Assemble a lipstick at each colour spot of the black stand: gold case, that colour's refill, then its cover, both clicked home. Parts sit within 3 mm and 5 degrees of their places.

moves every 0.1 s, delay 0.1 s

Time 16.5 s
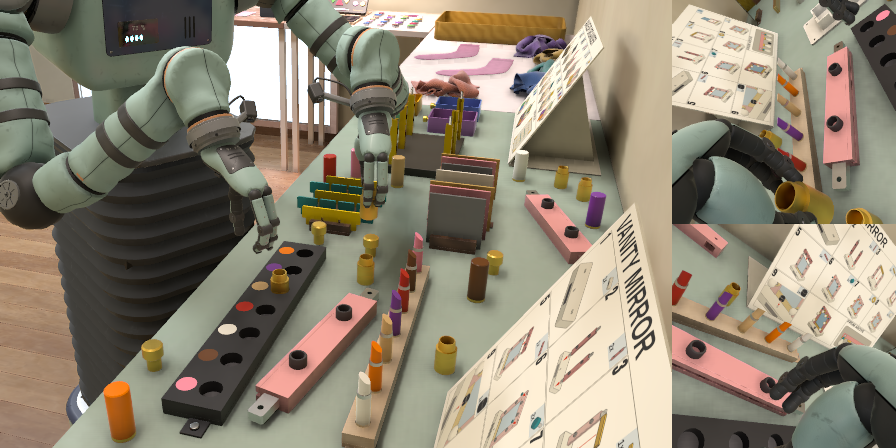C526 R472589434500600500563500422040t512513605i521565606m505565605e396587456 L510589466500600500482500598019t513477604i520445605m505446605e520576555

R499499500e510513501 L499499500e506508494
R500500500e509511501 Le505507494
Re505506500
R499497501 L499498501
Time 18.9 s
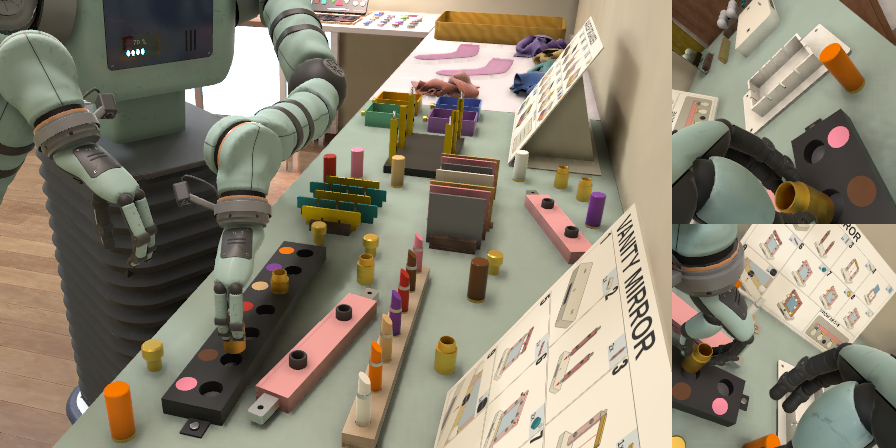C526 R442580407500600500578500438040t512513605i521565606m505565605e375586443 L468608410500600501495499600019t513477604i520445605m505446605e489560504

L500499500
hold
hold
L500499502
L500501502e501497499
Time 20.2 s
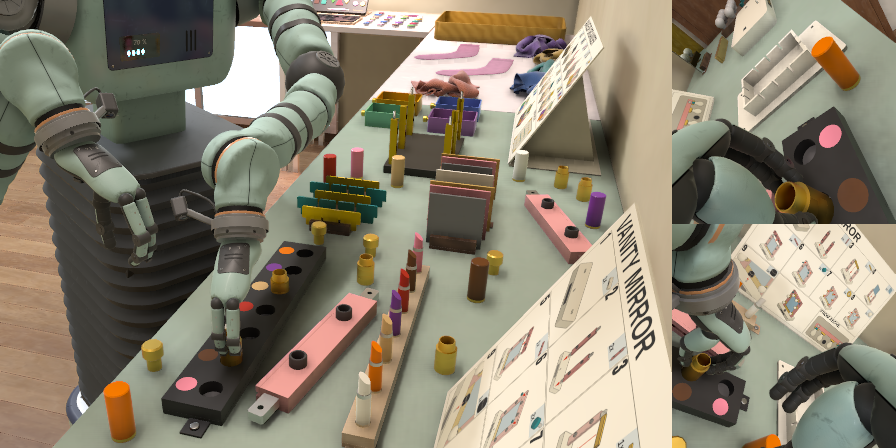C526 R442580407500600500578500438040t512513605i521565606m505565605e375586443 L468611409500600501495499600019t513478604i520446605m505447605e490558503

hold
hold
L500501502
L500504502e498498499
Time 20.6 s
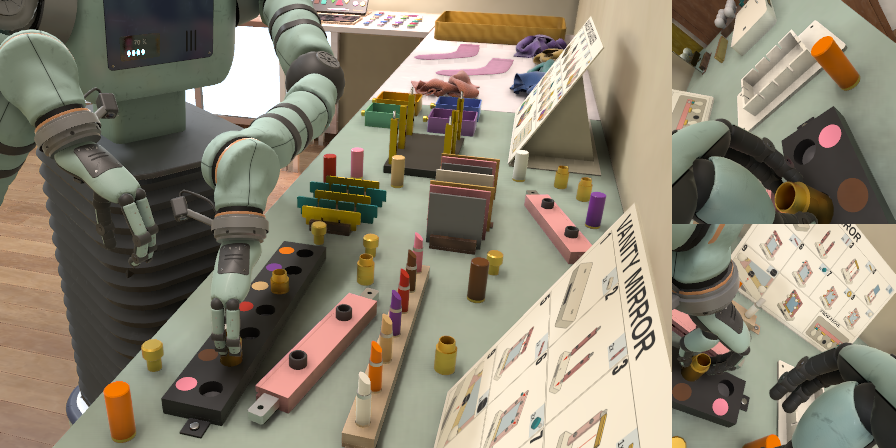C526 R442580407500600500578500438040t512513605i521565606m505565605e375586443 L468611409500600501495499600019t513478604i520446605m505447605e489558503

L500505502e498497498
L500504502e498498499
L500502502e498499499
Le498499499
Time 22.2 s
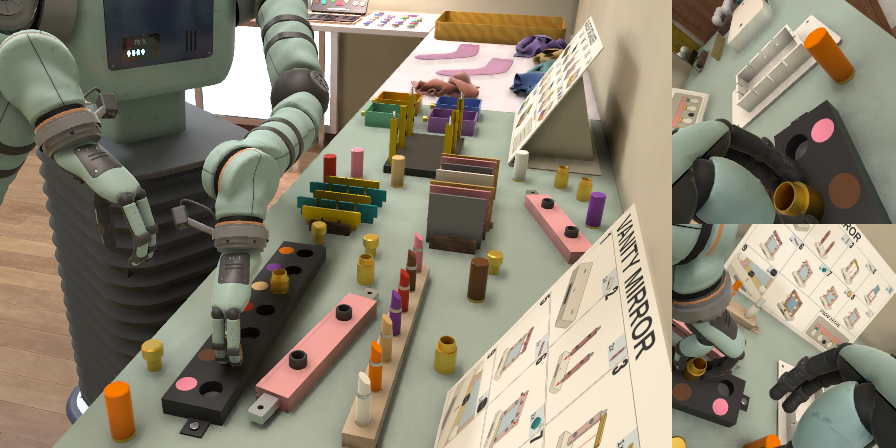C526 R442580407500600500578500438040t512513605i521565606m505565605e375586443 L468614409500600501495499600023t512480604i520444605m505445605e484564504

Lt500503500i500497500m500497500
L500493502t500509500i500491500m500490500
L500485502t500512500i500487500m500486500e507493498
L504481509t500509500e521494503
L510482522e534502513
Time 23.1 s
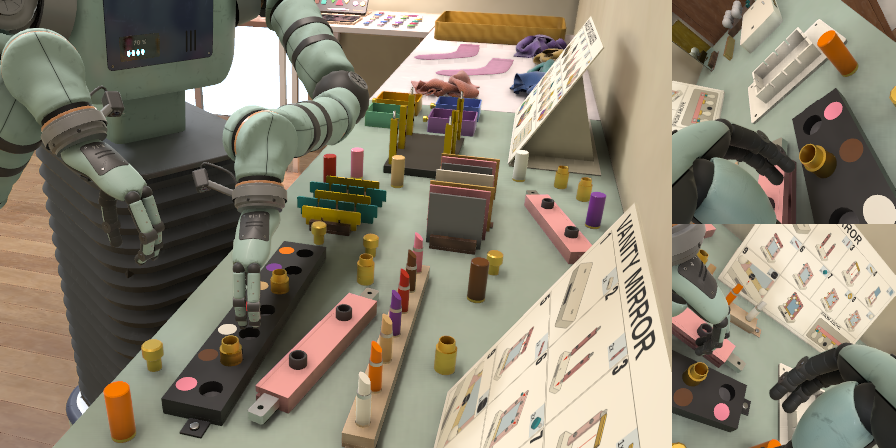C526 R445579409500600500578500438040t512513605i521565606m505565605e379586443 L476605425500600499496501600049t512492604i520430605m505430606e506570519

R542502524500498500500e532500505 L526491548501501500500
R545504525e533500507 L527492547
R546506525500498499500e533499508 L527493547501501500500
R545507525500497499500e531498508 L528493547
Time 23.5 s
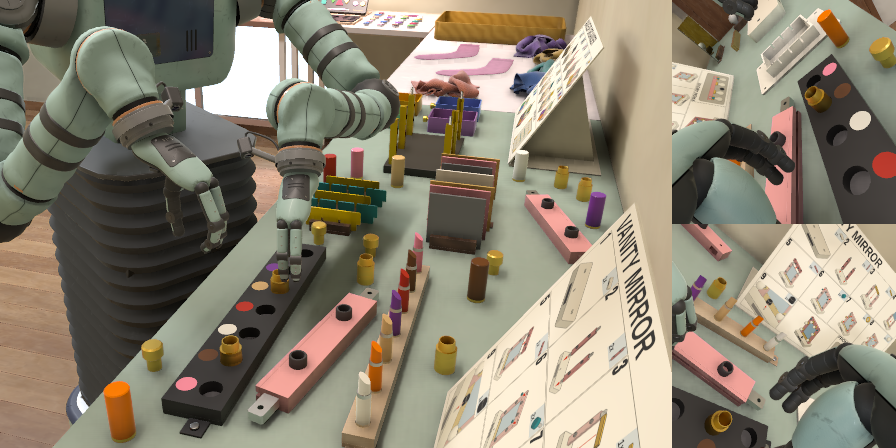C526 R464581419499600500580501440040t512513605i521565606m505565605e394585446 L487602446500600499497501600050t512492604i520430605m505430606e518575537

R545507525500497500500e530496508 L529493546501501500500
R545508525500497500500 L529493545501502500500
R544508525500496499500 L529493545
R544508524500496499500e522485498 L529493545501501500500
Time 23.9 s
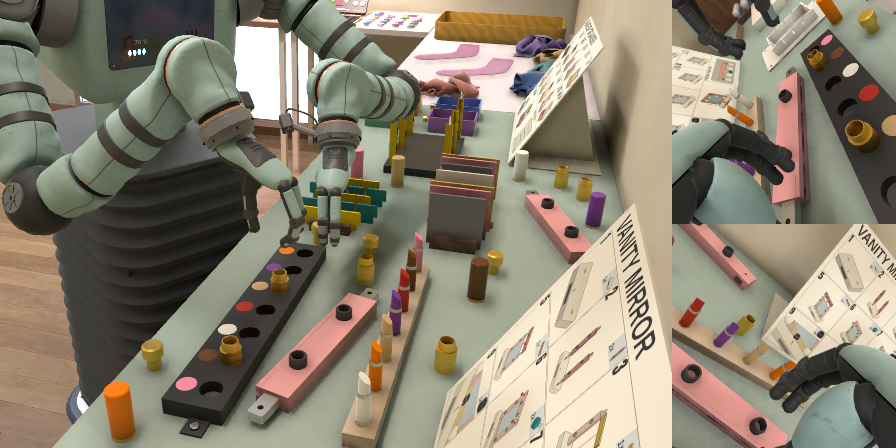C526 R484585430499600500583501444040t512513605i521565606m505566605e407583449 L499599466500600500499500600050t512492604i520430605m505430606e528573558

R544509524500497499500e521478490 L530494545501501500500
R544510523500497499500e523477492 L531494544501502500500
R544510524500497499500e526474494 L531494544
R544510524500498499500e528468496 L531494543500501500500
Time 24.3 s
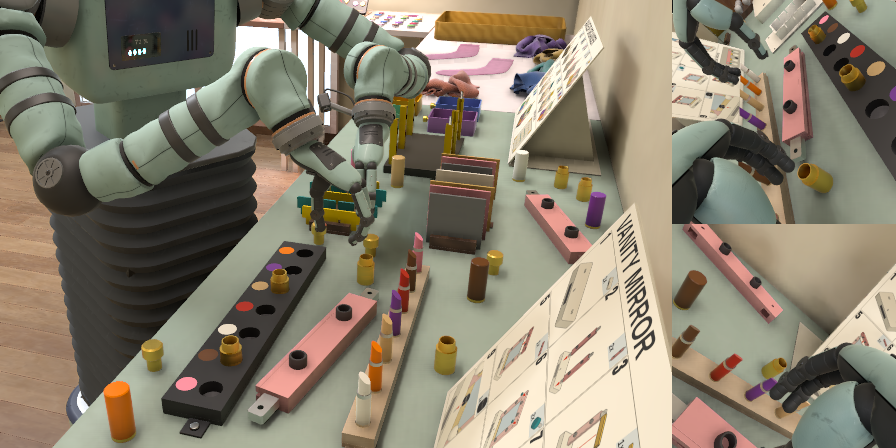C526 R504590441499600500585501448040t513513605i521565606m505566605e418573447 L512597485500600500501500600050t512492604i520430605m505430606e533566581

R540510521500498499500e528468500 L531495543500501500500
R535509519e528477509 L532494542e496475547
R526508514501499498500 L532494541501501500500e494474543
R516507508 L532495541501502499500e492472539
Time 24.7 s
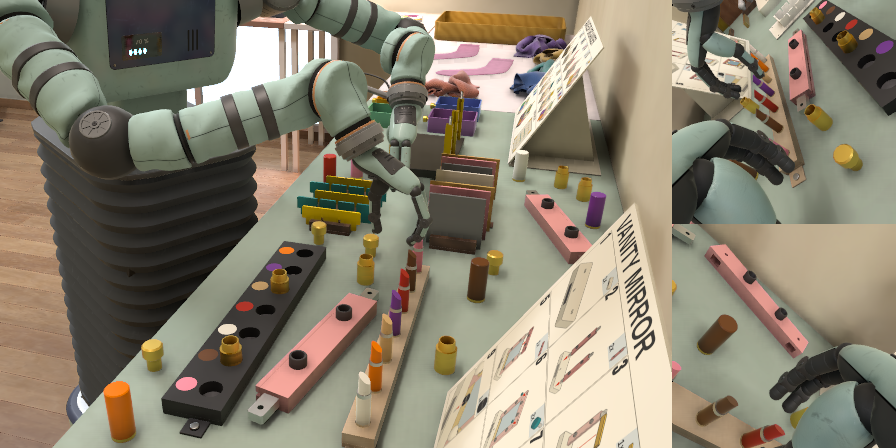C526 R522595450499600499587501450040t513513605i521565606m505566605e430562450 L527595504499600500502500600050t512492604i520430605m505430606e531554603

R507504504 L532496541e490472534
L532496540501501500500e488477531
R499498500 L533496539e487483526
L534497540500501500500e487490521
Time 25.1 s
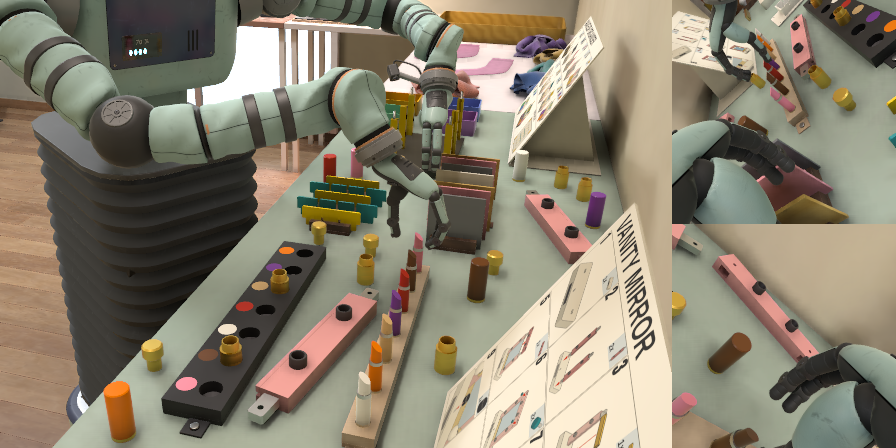C526 R525597452500600500587500450040t513513605i521565606m505566605e431562452 L541594522499600500504500600050t512492604i520430605m505430606e526544617

L535498540e488497516
L535499539501501499500e490501512
L535499538501501499500e493504507
L536501538501501500500
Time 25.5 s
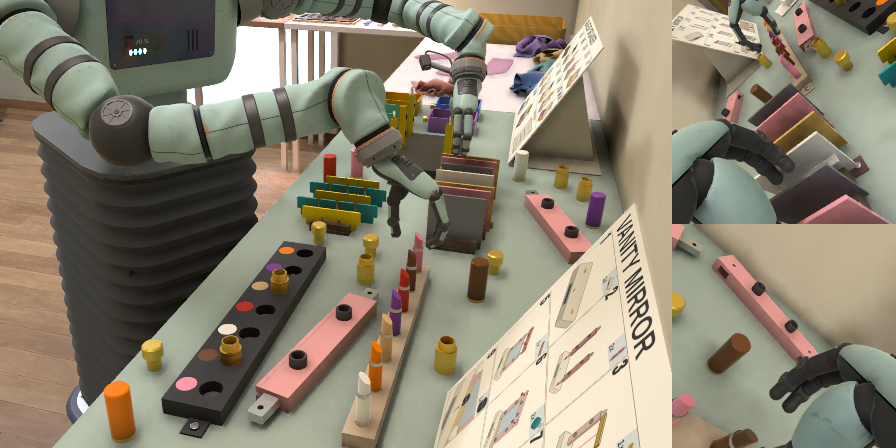C526 R525597452500600500587500450040t513513605i521565606m505566605e431562452 L557593540500600499506501600050t512492604i520430605m505430606e520543624

L535504535
L532508532
L523516522
L510526511
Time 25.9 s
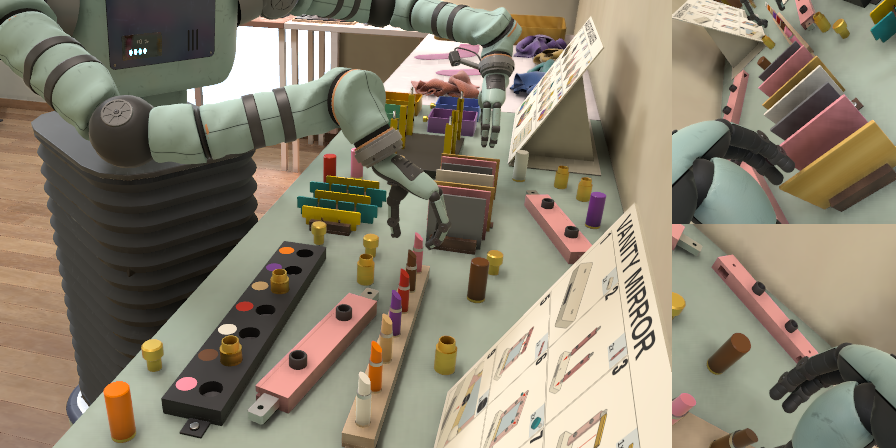C526 R525597452500600500587500450040t513513605i521565606m505566605e431562452 L572596555499600499507501600050t512492604i520430605m505430606e520547623

L502526504501501499500
L499518500
L498510500
L498503500
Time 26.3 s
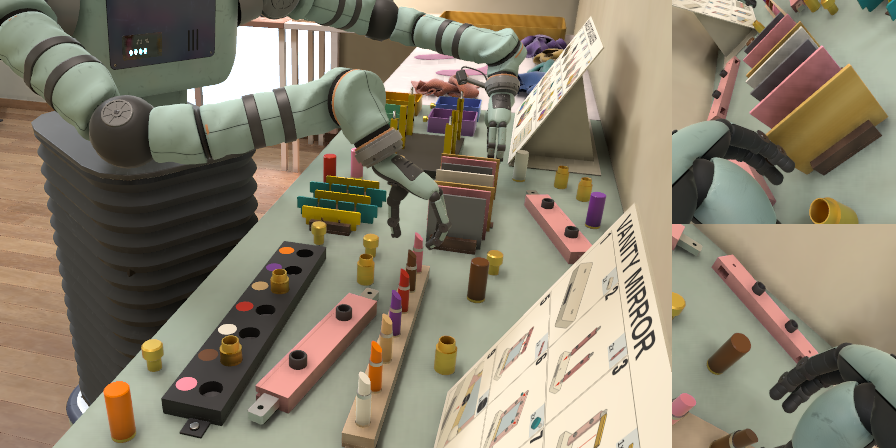C526 R525597452500600500587500450040t513513605i521565606m505566605e431562452 L574606556500600500508500600050t512492604i520430605m505430606e520553621

hold
hold
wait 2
R498498500 L498498499
L497498499
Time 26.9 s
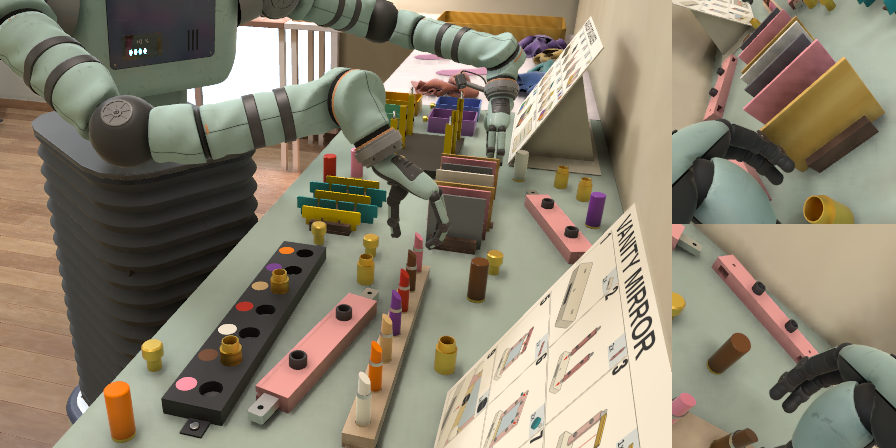C526 R525597452500600500587500450040t513513605i521565606m505566605e431562452 L574607556500600500508500600050t512492604i520430605m505430606e520553621

hold
hold
R498500500t500503500i499497500m500499500
R498507500t500507500i499493500m500495500
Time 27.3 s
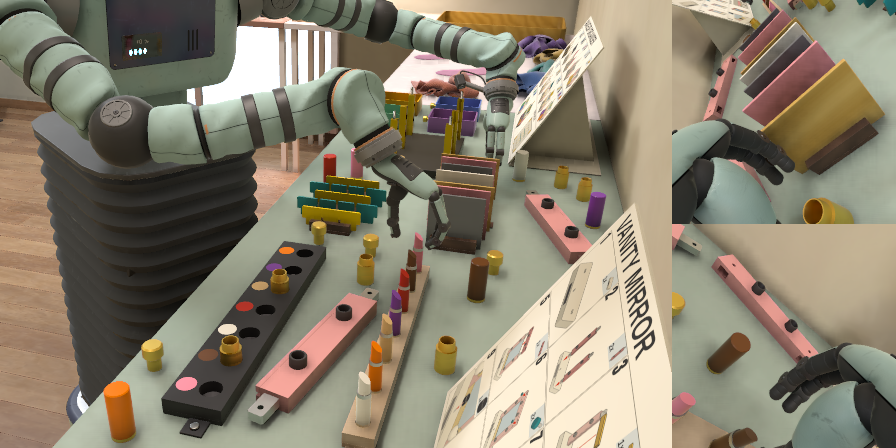C526 R525597452500600500587500450040t513513605i521565606m505565605e431562451 L574607556500600500508500600050t512492604i520430605m505430606e520553621

R497515500i499493500
R497522500t500506500i500492500m500495500
R498525500t500506500i500492500m500495500
R499517500t500506500i500492500m500495500
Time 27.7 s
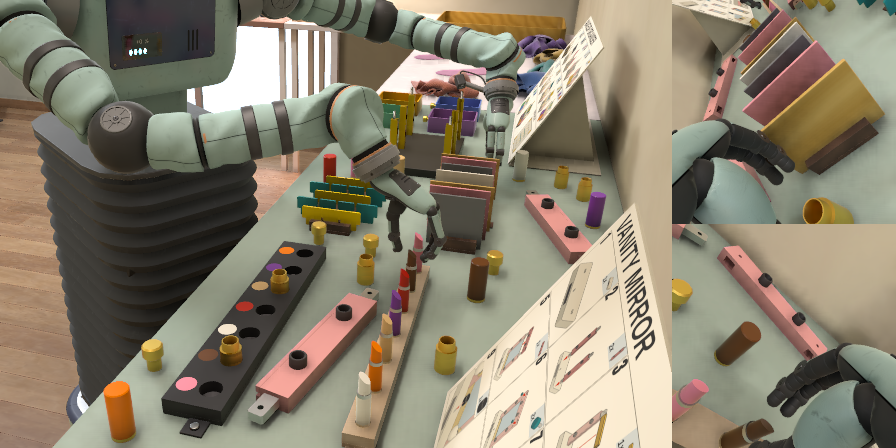C526 R525605451500600500587500450026t513520605i520557606m505560605e430565453 L574607556500600500508500600050t512492604i520430605m505430606e520553621

R499509500t500505500i500492499m500495500
R498503500t500506500i500492499m500495500
R498500500t500506500i500493500m500495500
Rt500501500i500499500m500495500
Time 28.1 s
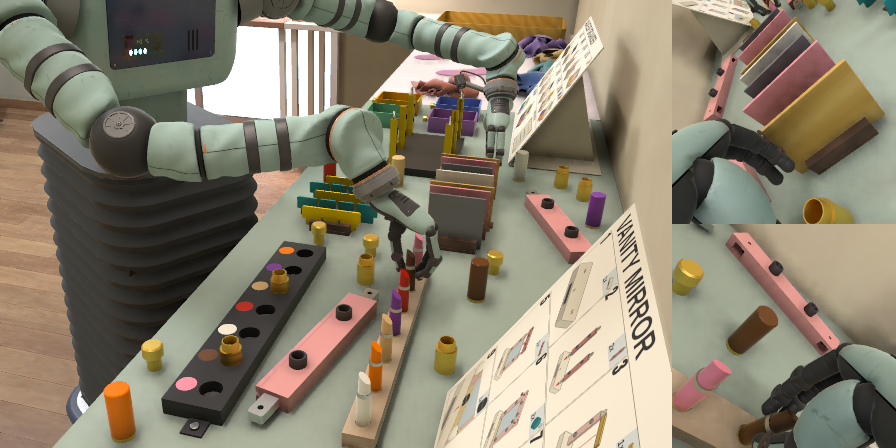C526 R525610451500600500587500450013t513526605i520548606m505554605e430566454 L574607556500600500508500600050t512492604i520430605m505430606e520553621

Rt500500499m500495500
Rm500495500 L499498500
hold
Rt501508499i499495499m500499499
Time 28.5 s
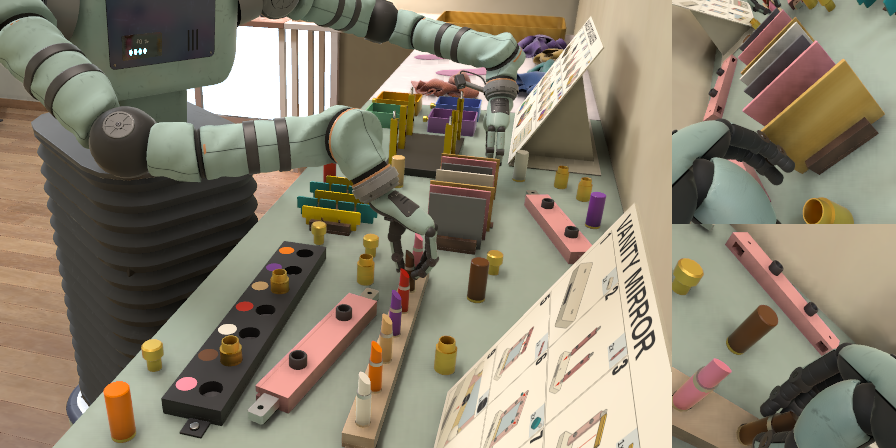C526 R525610451500600500587500450011t512525605i520548606m505549606e430566454 L574607556500600500508500600050t512492604i520430605m505430606e520553621

Rt501512497i499494498m500498498
hold
Ri499494498m500496498
hold
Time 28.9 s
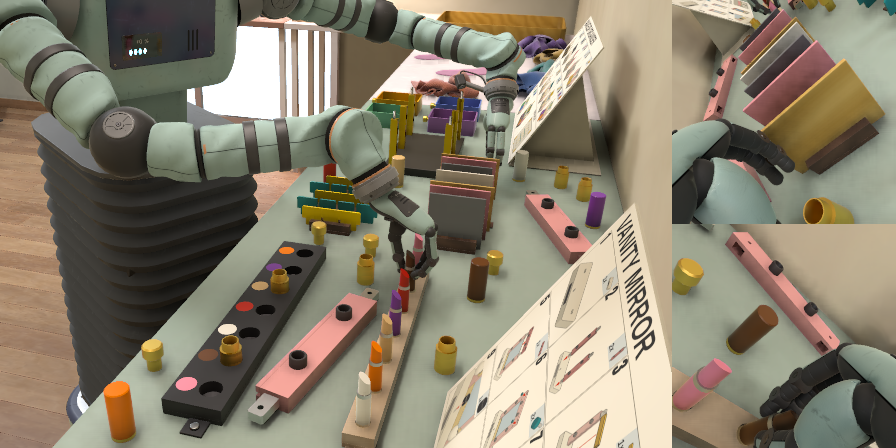C526 R525610451500600500587500450008t512528605i521547606m505550605e430566454 L574607556500600500508500600050t512492604i520430605m505430606e520553621

hold
R498491500
R497483500
R492476496
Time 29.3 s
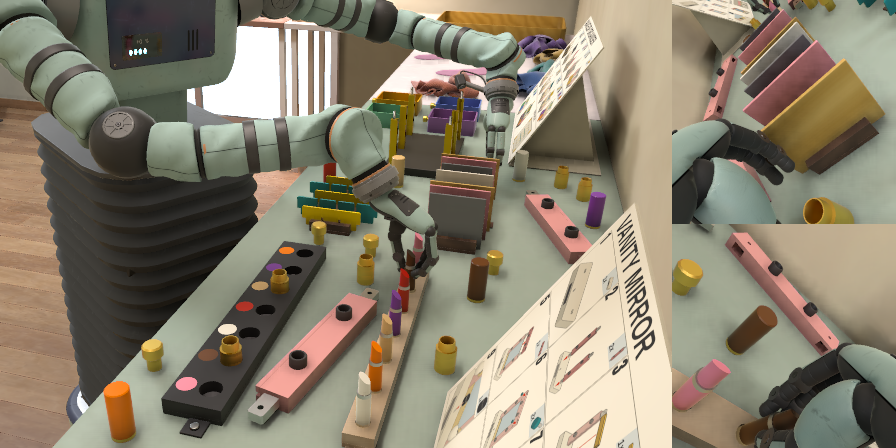C526 R525608451500600500587500450008t512528604i521547606m506550605e430566453 L574607556500600500508500600050t512492604i520430605m505430606e520553621

R484473489
R473477482m499495498
R463483475t502511497i498493497e471503474
R459488472m499494497
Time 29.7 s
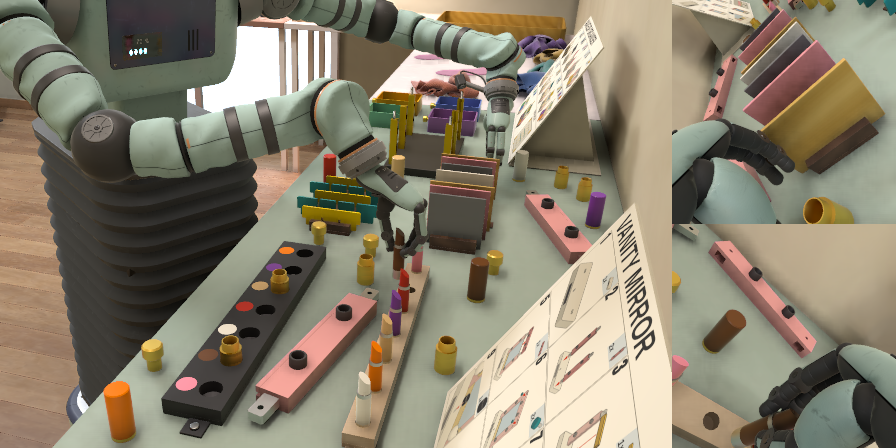C526 R516598445501600500587499450008t512528604i521547606m505549605e420567444 L574607556500600500508500600050t512492604i520430605m505430606e520553621

R458491471t502512496
R458494471
R458496471
R458497471
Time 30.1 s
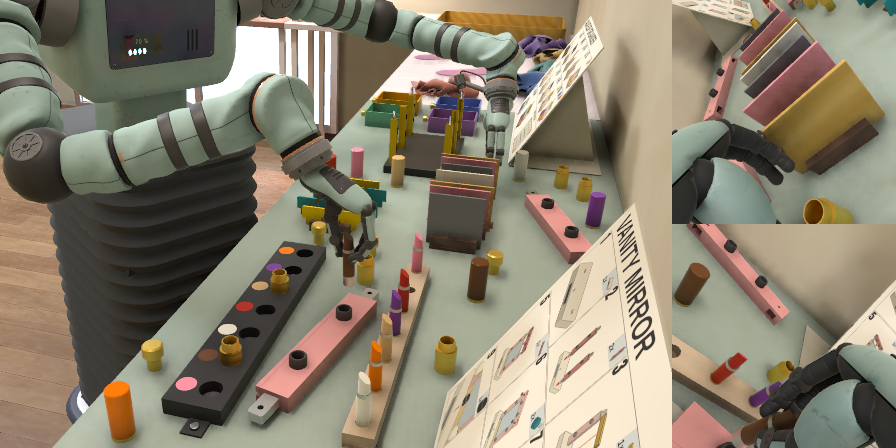C526 R498595432501600500587499450007t512528604i521547605m505549605e403569435 L574607556500600500508500600050t512492604i520430605m505430606e520553621

R458498471
R458499471
R458500471
R462502474
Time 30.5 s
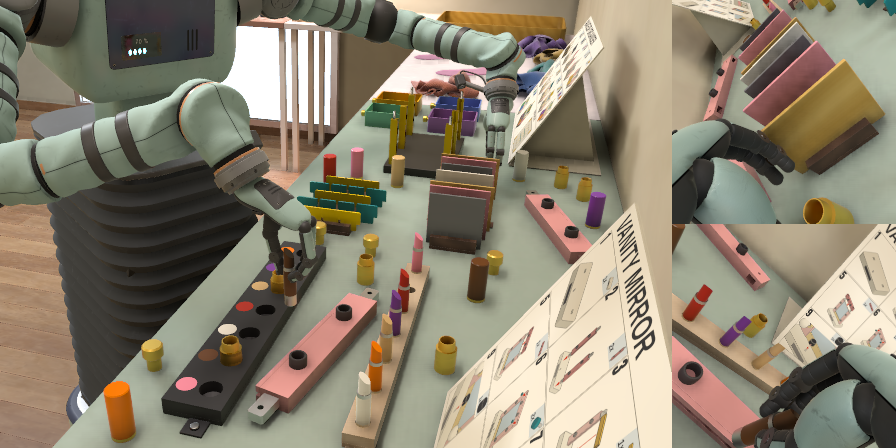C526 R480595419501600500587499450007t512528604i521547605m505549605e385569429 L574607556500600500508500600050t512492604i520430605m505430606e520553621

R468503479
R478503485
R487503491
R494501496
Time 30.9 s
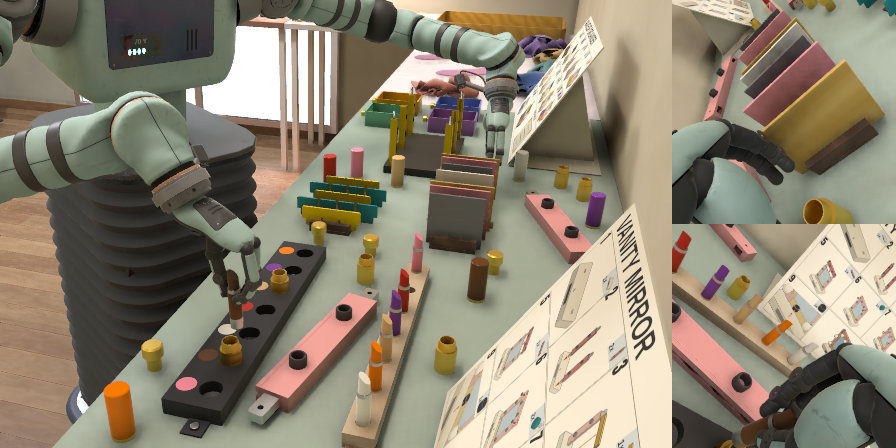C526 R469596411500600500587500450007t512528604i521547605m505549605e375568428 L574607556500600500508500600050t512492604i520430605m505430606e520553621

hold
hold
R499500500 L500504501t501496500i500503500m500503500
R498502499 L501511502t501493500i500505500m500505500
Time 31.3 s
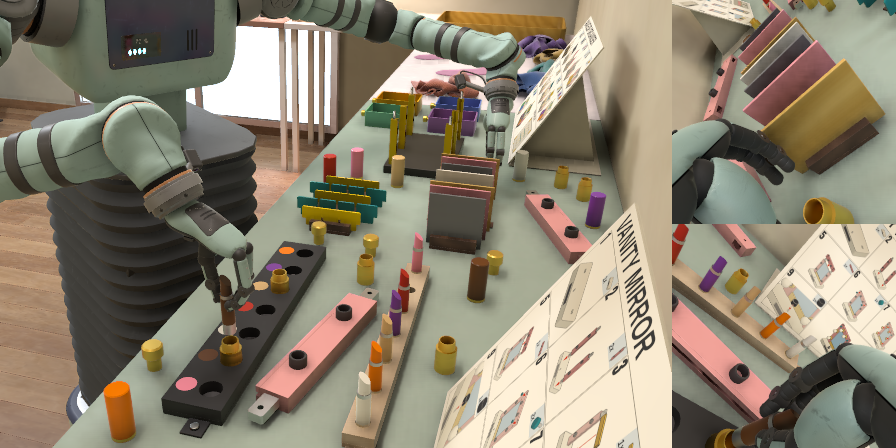C526 R468597410500600500587500450007t512528604i521547605m505549605e375568429 L574607556500600500508500600049t512492604i520430605m505430606e520554620

R498504500 L500515502i500505500m500505500
R499505500 L499516501t500495500i500505500m501505500
R499505500 L499512501t500498500i500501500m500502499
R499504500 L498506500t500494499i500503500m500504499
